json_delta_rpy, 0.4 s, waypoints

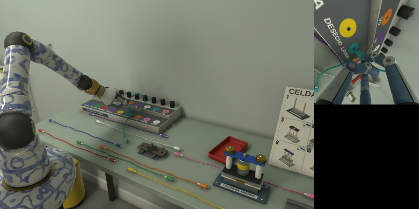R 636 47 85, 61 -49 -62, 47 -40 79, 8, tips 0 21 118, 7 -2 141, -8 -3 141. Base. Camera -262 -752 626, 75 52 -41, 55 -83 -5

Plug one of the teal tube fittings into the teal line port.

{"arm": {"position": {"x": 0.3, "y": -3.0, "z": -7.5}, "grip": 0.07, "thumb": {"thumb_x": 0.0, "thumb_y": 0.1, "thumb_z": -0.1}, "index": {"index_x": -15.1, "index_y": -0.9, "index_z": -8.8}, "middle": {"middle_x": 15.0, "middle_y": -1.1, "middle_z": -9.0}}, "base": {"forward": -0.1, "left": 0.0, "turn_left": 0.0}}
